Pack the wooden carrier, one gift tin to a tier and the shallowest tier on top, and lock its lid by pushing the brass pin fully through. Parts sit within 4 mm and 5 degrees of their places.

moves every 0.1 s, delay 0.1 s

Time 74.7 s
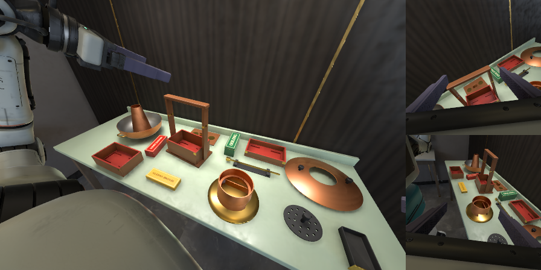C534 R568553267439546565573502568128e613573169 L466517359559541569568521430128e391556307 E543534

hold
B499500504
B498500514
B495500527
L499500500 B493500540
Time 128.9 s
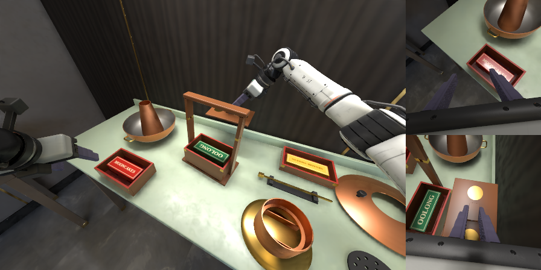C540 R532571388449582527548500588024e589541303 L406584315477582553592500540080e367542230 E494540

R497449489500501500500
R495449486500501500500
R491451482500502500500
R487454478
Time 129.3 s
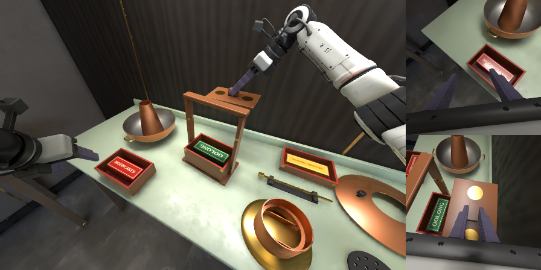C540 R531552383450582528550500587024e589530302 L406584315477582553592500540080e367542230 E494540

R484459473500501500500
R480464468
R477471465500501501500
R475477462500501501500
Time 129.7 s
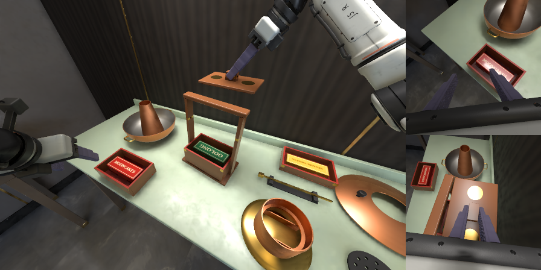C540 R523534370451582530551500586024e590524301 L406584315477582553592500540080e367542230 E494540

R473484459500501500500
R471490457
R471497457
R472502457499500501500
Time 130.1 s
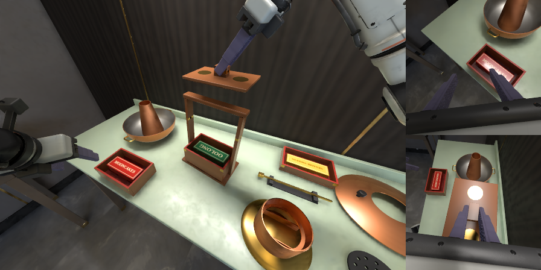C540 R511528352452582531553499585024e591522300 L406584315477582553592500540080e367542230 E494540

R473510457499501501500
R474517457
R478525461
R481532465499500500500
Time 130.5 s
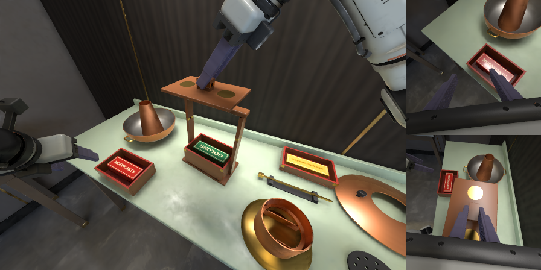C540 R499534333452582532554500584024e591525301 L406584315477582553592500540080e367542230 E494540

R485539471
R488544476500500500500
R491547481
R493549484499500500500
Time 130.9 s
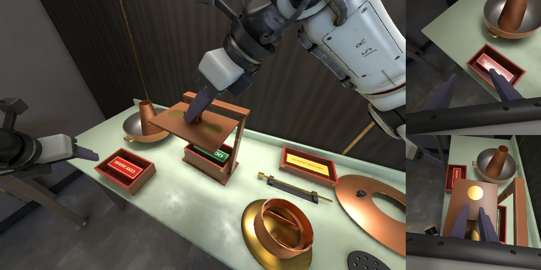C540 R493552320452582532555499583024e592533301 L406584315477582553592500540080e367542230 E494540

R495550487
R496550489
R496550490500501500500
R497551492
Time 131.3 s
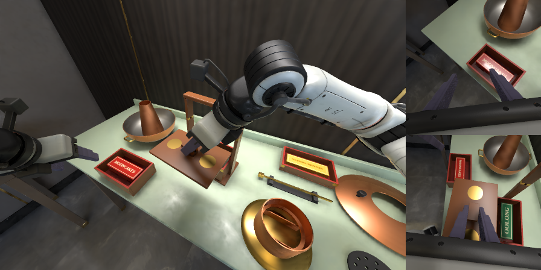C540 R491575315452582532555500583024e594545301 L406584315477582553592500540080e367542230 E494540

R497551493
R498551494
R498551495
R498550495
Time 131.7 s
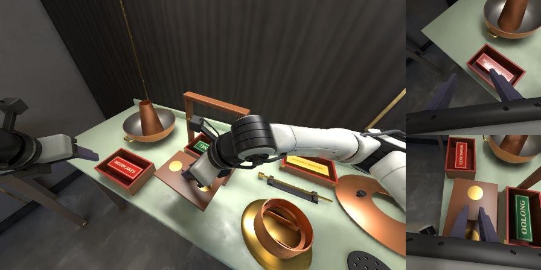C540 R489598312452582532556500583024e595559298 L406584315477582553592500540080e367542230 E494540

R499546496
R500541498
R500533499
R500525499500500500526
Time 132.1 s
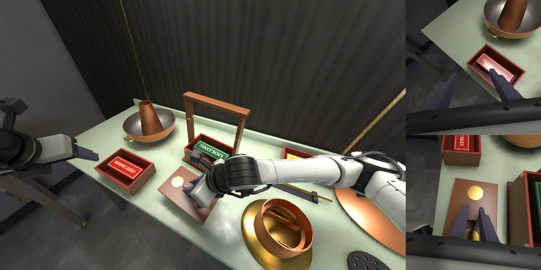C540 R489618311452582532556500583024e596569293 L406584315477582553592500540080e367542230 E494540

R500516500
R500509500
R500504500
hold
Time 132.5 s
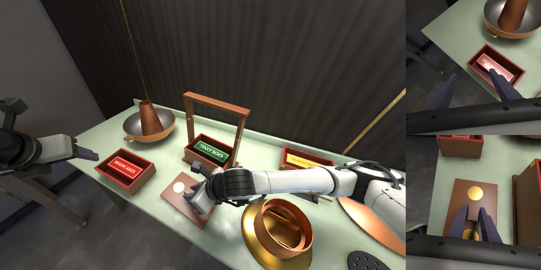C540 R489625311452582532556500583049e596572292 L406584315477582553592500540080e367542230 E494540

hold
hold
R502493499 L501502502500502500460
R504485497e504490502 L502505504499505500460
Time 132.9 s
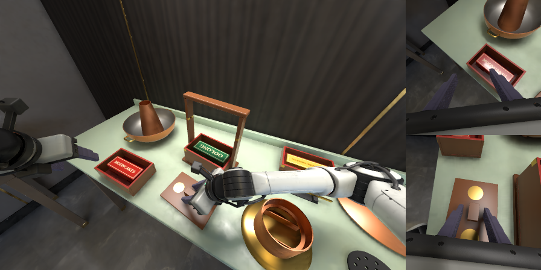C540 R489624311452582532556500583050e596572292 L406585316478582553592500539080e367542230 E494540

R508474494e507484503 L503510506499510501460
R512465493499501500530e510480504 L504513509499514503500
R517461495498500499500 L505513509499516504500
R523463499497500498500 L505512508498517505468
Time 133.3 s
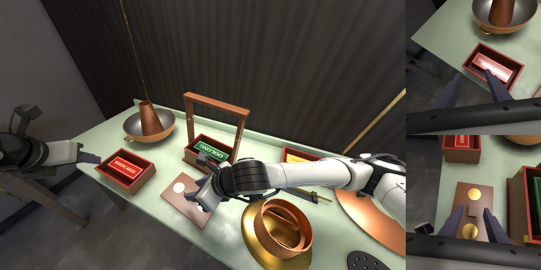C540 R494610308453582532556501583050e601563293 L408590319485582555598505520040e366543228 E494540

R531467503494500498500 L504511507498518505500
R539471505491500497500 L504510506497518504500
R544475507493500498500 L504509504496517503500
R547479509495500499500 L504508503495517503500
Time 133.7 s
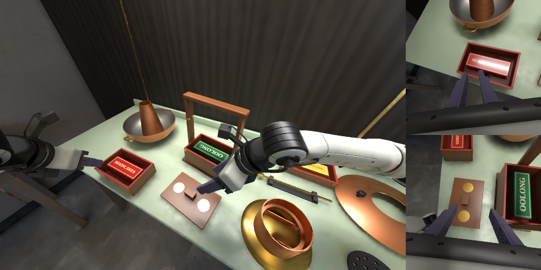C540 R511596310455586524557507582080e614552286 L410595322494584553599511493026e366543227 E494540

R549482509 L503507502495517503500
R549484510499500499500 L503506503495517502500
R549486511 L503506502494518502500
R549487512 L503506501494518503500
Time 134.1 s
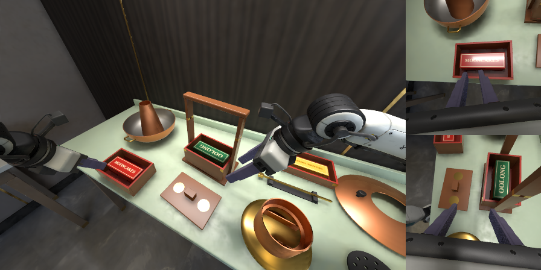C540 R532589315456587522557508582080e629546270 L411598323505589546593513465026e367544229 E494540

R549490515 L502506501495517503500
R549493517501500500500 L502506501496517503500
R548496520504500501500 L501507501496518503500
R547497522506500501500 L501506500496518503500
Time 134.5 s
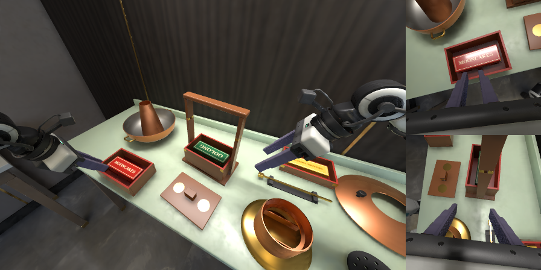C540 R554585323455586524556507582080e637542254 L412601323512592537579514441026e367545233 E494540

R544498521507500501500 L501505500496517503500
R539498519507500502500 L501505500496517504500
R529498515505500501500 L501505500496518504500e503498512
R518499509 L501505500496518503500
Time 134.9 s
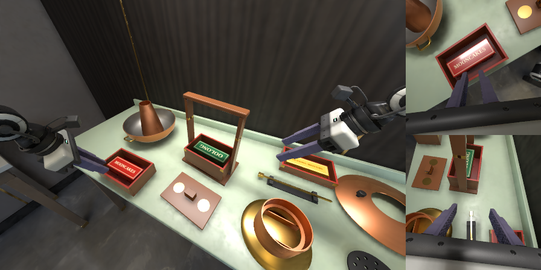C540 R571584331452582532556501583080e639539245 L412603323516595528559513421026e368545237 E494540

R508500504 L500504500497517503500
L500504499497517503500
L500503499496518503500
L500504499496518502500
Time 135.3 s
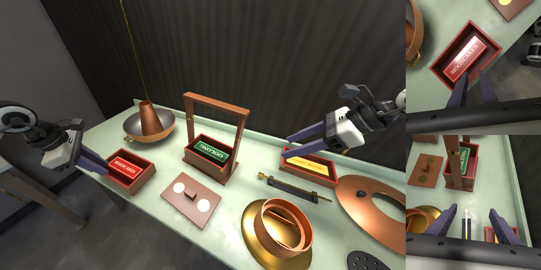C540 R573584332453582532556500583080e639539245 L412605323518597516532510406026e370546243 E494540

L500504499497518502500
R500500500 L500504499497518502500
L500504499497518501500
L500504499497518500500
